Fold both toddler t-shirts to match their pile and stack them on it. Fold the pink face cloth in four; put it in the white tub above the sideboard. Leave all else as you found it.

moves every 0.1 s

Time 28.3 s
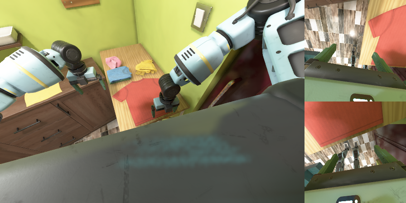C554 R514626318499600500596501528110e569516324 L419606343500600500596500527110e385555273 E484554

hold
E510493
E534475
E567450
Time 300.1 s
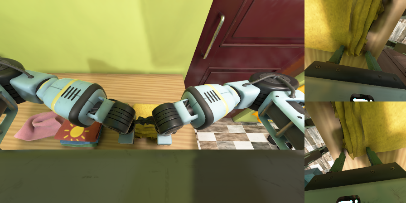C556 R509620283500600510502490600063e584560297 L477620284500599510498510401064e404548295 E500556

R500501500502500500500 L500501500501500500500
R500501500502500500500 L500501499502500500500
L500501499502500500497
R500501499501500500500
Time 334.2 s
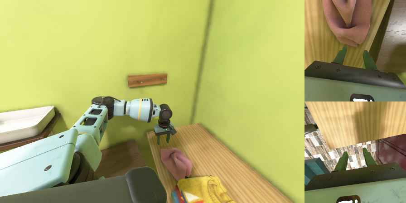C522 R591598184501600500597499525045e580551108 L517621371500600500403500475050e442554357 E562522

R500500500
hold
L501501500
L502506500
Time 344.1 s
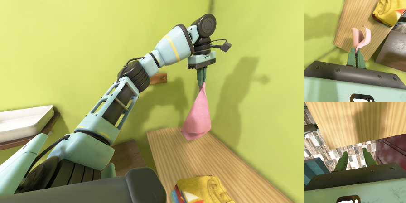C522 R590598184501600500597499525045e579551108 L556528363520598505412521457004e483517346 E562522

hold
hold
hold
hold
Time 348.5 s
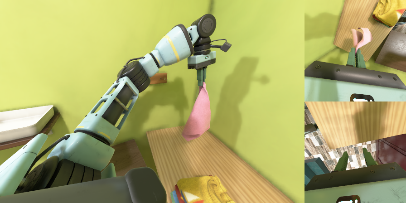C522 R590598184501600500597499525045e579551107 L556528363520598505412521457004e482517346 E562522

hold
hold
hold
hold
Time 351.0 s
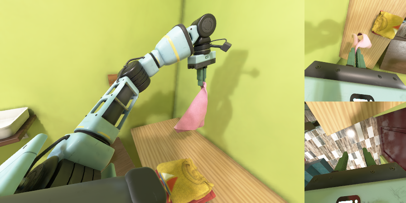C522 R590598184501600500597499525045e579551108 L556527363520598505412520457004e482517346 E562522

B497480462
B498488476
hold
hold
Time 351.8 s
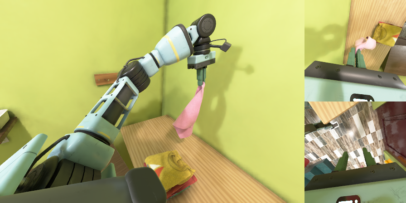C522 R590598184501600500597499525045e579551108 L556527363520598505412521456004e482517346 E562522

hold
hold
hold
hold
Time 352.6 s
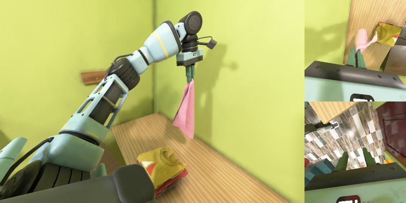C524 R595597195501600500593499537045e594550118 L539527369520598508418521446004e468516343 E555524

E371529
E358532
E357532
E371529
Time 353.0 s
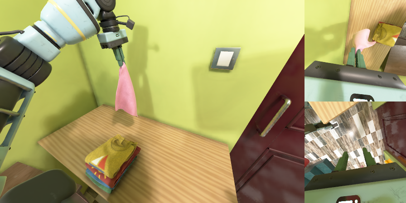C531 R596594252501600500558499581045e636547187 L454524368512598517461521410004e409513308 E522531

E396524
E431516
hold
hold
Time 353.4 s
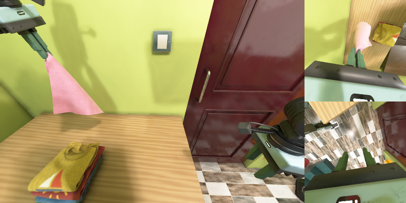C536 R580592286501600500525499597045e641545239 L406522343505598520496521402004e385511270 E501536

hold
hold
hold
hold
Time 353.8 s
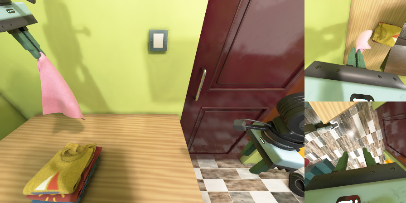C536 R579592287501600500523499597045e641545242 L404521341505598520497521402004e385511268 E500536

hold
hold
hold
hold
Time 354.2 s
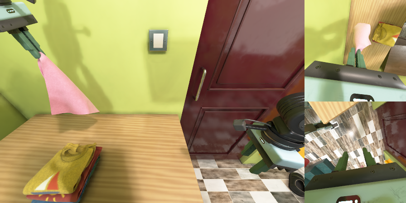C536 R579592287501600500523499597045e641545242 L404521341505598520497521402004e385511268 E500536

hold
hold
hold
hold
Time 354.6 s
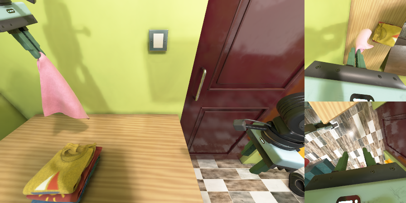C536 R579592287501600500523499597045e641545242 L404521341505598520497521402004e385511268 E500536

hold
hold
hold
hold
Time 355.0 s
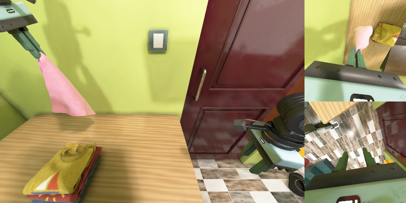C536 R579592287501600500523499597045e641545242 L404521341505598520497521402004e385511268 E500536

hold
hold
hold
hold
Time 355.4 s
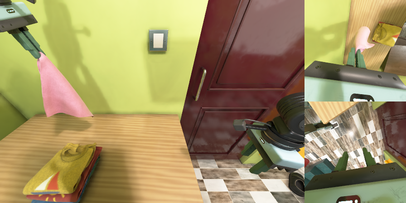C536 R579592287501600500523499597045e641545242 L404521341505598520497521402004e385511268 E500536

hold
hold
hold
hold
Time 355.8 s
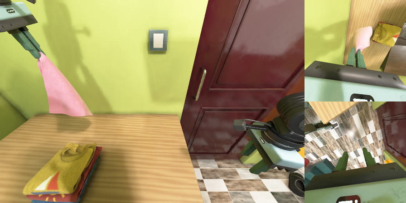C536 R579592287501600500523499597045e641545242 L404521341505598520497521402004e385511268 E500536

hold
hold
hold
hold
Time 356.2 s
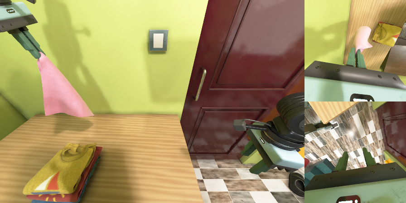C536 R579592287501600500523499597045e641545242 L404521341505598520497521402004e385511268 E500536

hold
hold
R498501500 L508500500
R496501500500499500500 L515500501
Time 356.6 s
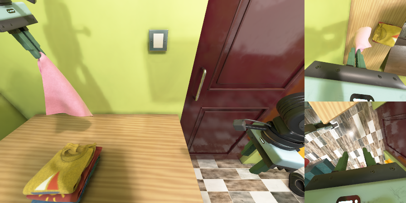C536 R578592287501600501523499597045e641545242 L405521341505598521497521402004e385511269 E500536

R495502500500498500500 L520501501500500501500
R495502500500498500500 L522501501500499501500
R494502500500498500500 L525501501
R493502501500498501500 L527501501500500501500
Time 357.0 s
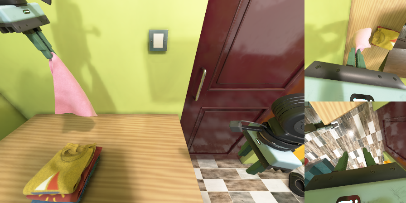C536 R576592287501600501521499598045e640545244 L415522342504598520498521402004e388510271 E500536

R492502501500497501500 L528502500
R492502501499497500500 L530502500500499501500e511495505
R492502500500497500500 L531503501e512494505
R492503500500498500500 L533502500501499501500
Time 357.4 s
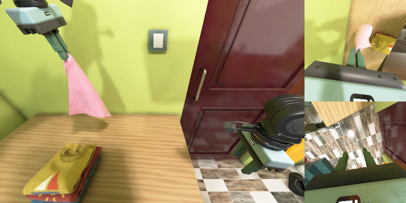C536 R573593287500600500516500599045e639545247 L428523342502598520499520402004e393508273 E500536

R491503501500498500500 L534503500
R491503502500497500500 L534504500500500501500
R491502501500497500500 L534504500
R491502501500497500500 L535504499
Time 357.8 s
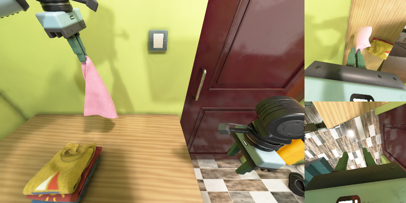C536 R569595288500600500513500599045e637545251 L442525342500598520499520402004e400508277 E500536

R491502501500497501500 L535504497500500500500e518494506
R491502502500497501500 L534505496499500500500
R491502502500497500500 L534505494
R491502502500497500500 L533507494
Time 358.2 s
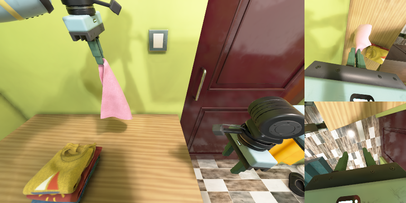C536 R565595289500600500508500600045e635545255 L457527340500598520499520402004e407506280 E500536

R492502502500497500500 L531507493499500500500
R492501502 L531507493
R492501501500498500500 L529506492
R493501501500497500500 L527506492e514497503
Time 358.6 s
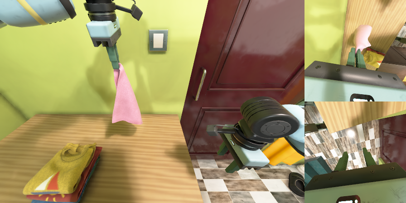C536 R561596289500600500505500600045e632546259 L470530337500598519499519402004e414506283 E500536

R494501502 L524506493e514496502
R494501502500498500500 L523506493499500500500
R494501501500498500500 L520506493
R495500501 L517504495
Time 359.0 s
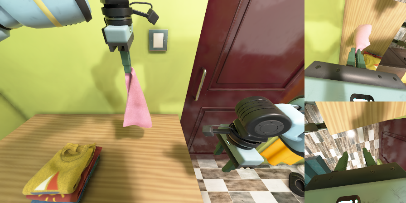C536 R559596290500600500501500600045e631545262 L479532334500598518500518402004e420505284 E500536

L510503497
hold
hold
hold
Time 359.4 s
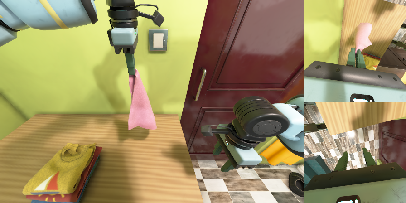C536 R558596290500600500501500600045e630545262 L483533333500598518500518402004e422505284 E500536

hold
hold
hold
hold
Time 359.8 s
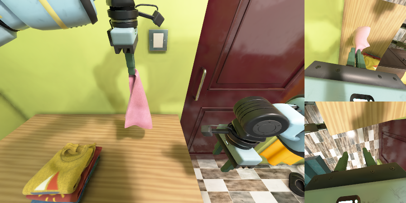C536 R558596290500600500501500600045e630545262 L483533333500598517500517402004e422505284 E500536

hold
hold
hold
hold
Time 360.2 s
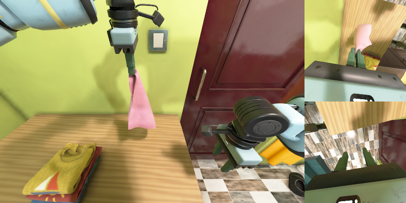C536 R558596290500600500501500600045e630545262 L483533333500598517500517402004e422505284 E500536

hold
hold
hold
hold
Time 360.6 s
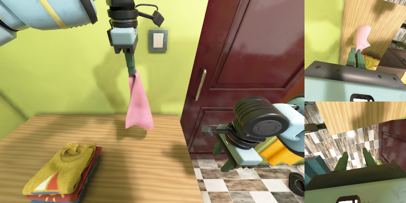C536 R558596290500600500501500600045e630545262 L483533333500598517500517402004e422505284 E500536

hold
hold
hold
hold
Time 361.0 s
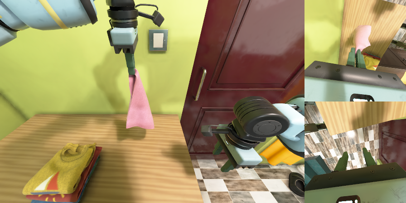C536 R558596290500600500501500600045e630545262 L483533333500598517500517402004e422505284 E500536

hold
hold
hold
hold
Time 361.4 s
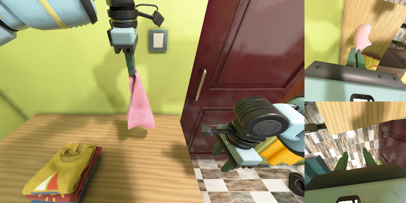C536 R558596290500600500501500600045e630545262 L483533333500598517500517402004e422505284 E500536

hold
hold
hold
hold
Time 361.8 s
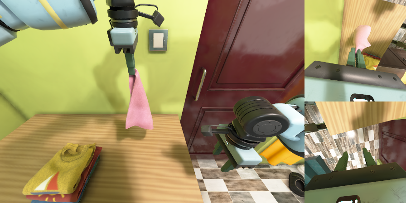C536 R558596290500600500501500600045e630545262 L483533333500598517500517402004e422505284 E500536

hold
hold
hold
hold
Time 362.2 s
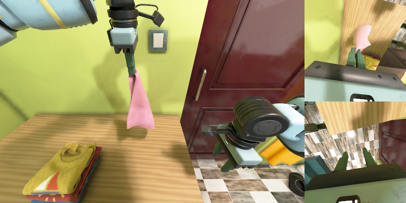C536 R558596290500600500501500600045e630545262 L483533333500598517500517402004e422505284 E500536

hold
hold
hold
hold
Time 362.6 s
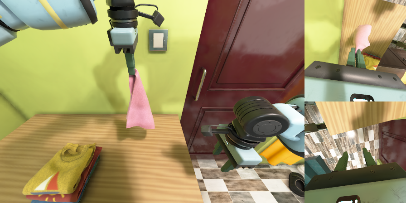C536 R558596290500600500501500600045e630545262 L483533333500598517500517402004e422505284 E500536

hold
hold
hold
hold
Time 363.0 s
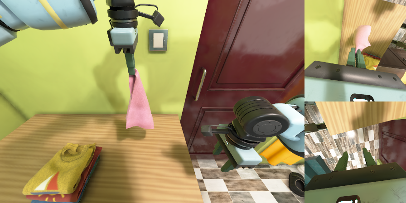C536 R558596290500600500501500600045e630545262 L483533333500598517500517402004e422505284 E500536

hold
hold
hold
hold
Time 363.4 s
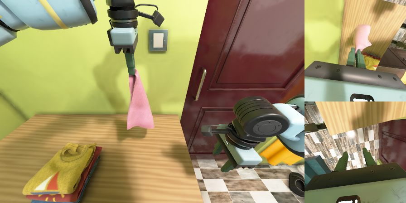C536 R558596290500600500501500600045e630545262 L483533333500598517500517402004e422505284 E500536

hold
R498498501500500502505 L500499500500498500500
R495495502500501504500 L499499500500495500500
R494493503501503505500e502496497 L499499499500493500500
R494493503501503505500e503495496 L499500499500492500500
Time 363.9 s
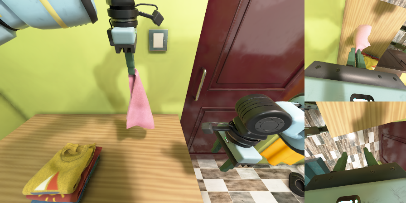C536 R556594291495600501503500600050e631545262 L483532333499598517506517402004e422505284 E500536

R494493502501503506500 L499500499500492500500
R493492502501503506500 L498499500500491500500
R493492503501503506500 L498500500500490500500
R492491504501503507500 L498499499500490500500
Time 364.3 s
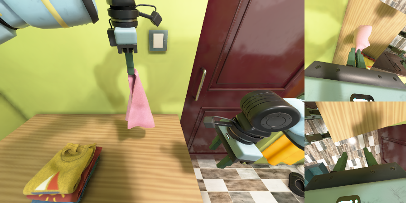C536 R553591292487599502507499600050e632544260 L482533333497598517519517403004e422504284 E500536

R492491503501504508500 L498499499500490500500
R491491503501504508500 L499499500500489500500
R491491504501504508500 L499499500500488500500
R491491505501504508500 L498499500500488500500e503495497
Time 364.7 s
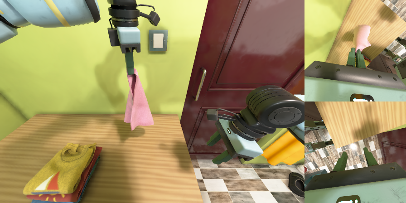C536 R550587294475597505513498599050e633544258 L481532333494599516534517408004e423504284 E500536

R490491505501504508500 L498499499500488500500
R489490504501504509500 L498498499501487500500
R489490504501504509500 L498499499501487500500
R489491505501504509500 L498499499500487500500
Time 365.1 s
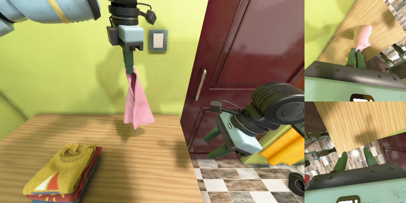C536 R545583295464593508519499598050e634545257 L480532332491598515551518416004e424502283 E500536

R489491506502505510500 L498499499500487500500
R489491506502505510500 L498499500500486500500
R488491505502505509500 L498499500500486501500
R488491506503505509500 L498498499500486501500
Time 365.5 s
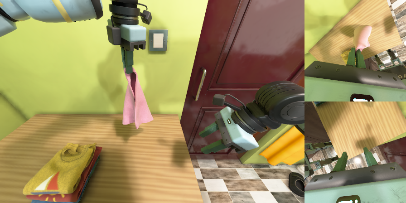C536 R540579298452587514527500596050e635546256 L479531332488598513567517428004e426501283 E500536

R488491506504505509500 L498498499500486500500e504495497
R488491506504505508500 L498499499500486500500
R488492506504505508500 L499499499500486500500
R488492506504505509500 L499499500500487500500
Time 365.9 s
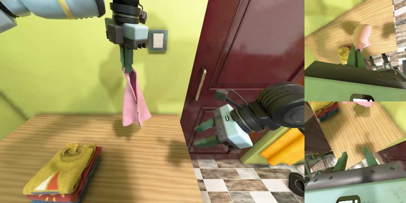C536 R535575300443579522534498594050e635546255 L479531331486598510580517443004e428500282 E500536

R488492506504505509500 L498499500500487500500
R488492506504505508500e501498499 L498499499500486500500
R488493506504505508500 L498499499501486500500
R489493507504505508500 L499499499501487500500
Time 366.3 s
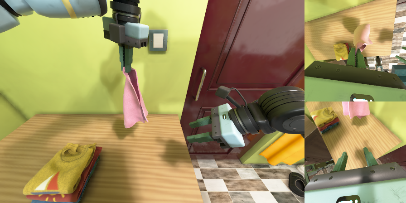C536 R530572303436570531541497591050e635546255 L478530331484598507590517461004e429500282 E500536

R489494507503504508500 L499499499500488500500
R489493507504504508500 L499498500500488500500
R489494506504505507500 L499499500500488500500
R489494506503505507500 L499499499500488500500
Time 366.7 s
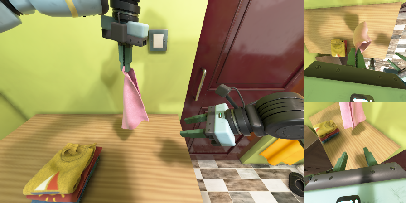C536 R525569306431560539548497588050e634548256 L478530331483599504596517477004e430500282 E500536

R490494506503504507500 L499499499500489501500e503497497
R490495506503503506500 L499499500500490501500
R491496505503503506500 L499499499500490500500
R492496505503504506500 L498500500500490500500
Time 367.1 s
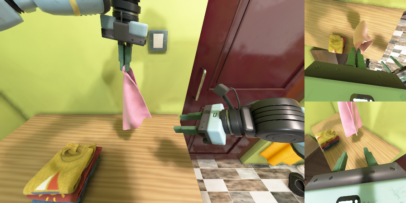C536 R521567309427552546552499585050e633550258 L477530331483598501598518493004e431499281 E500536

R492496505503504505500 L498499500500491500500
R492497505502503505500 L500499499500492500500
R493497504502502505500 L500499499500493500500
R494497503502502504500 L499499500500494500500
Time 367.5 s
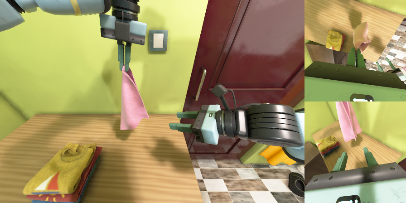C536 R518566311426544551556500583050e632552260 L477529331483598499598517505004e432499281 E500536

R496498502 L499500500500496500500
L500500500
hold
hold
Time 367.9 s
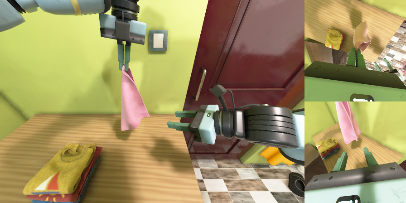C536 R516565311426543552557500582050e631553261 L477529331483598498598517508004e432499281 E500536

hold
R500500500
hold
hold
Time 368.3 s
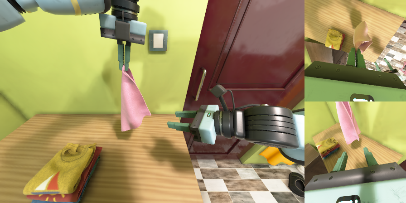C536 R516565311426543552557500582050e631553261 L477529331483598499598517508004e432499281 E500536

hold
hold
hold
hold
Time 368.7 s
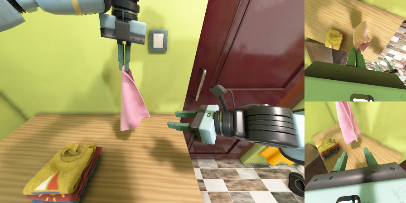C536 R516565311426543552557500582050e631553261 L477529331483598499598517508004e432499281 E500536

hold
hold
hold
hold
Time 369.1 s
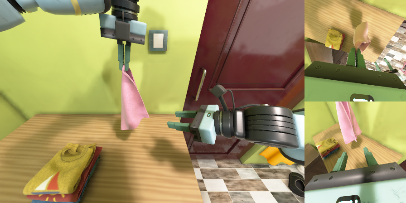C536 R516565311426543552557500582050e631553261 L477529331483598499598517508004e432499281 E500536

hold
hold
hold
hold
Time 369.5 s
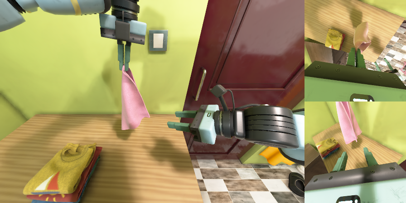C536 R516565311426543552557500582050e631553261 L477529331483598499598517508004e432499281 E500536

hold
hold
hold
hold
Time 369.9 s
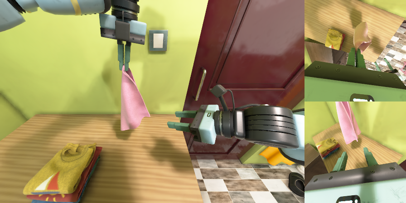C536 R516565311426543552557500582050e631553261 L477529331483598499598517508004e432499281 E500536

hold
hold
hold
hold
hold
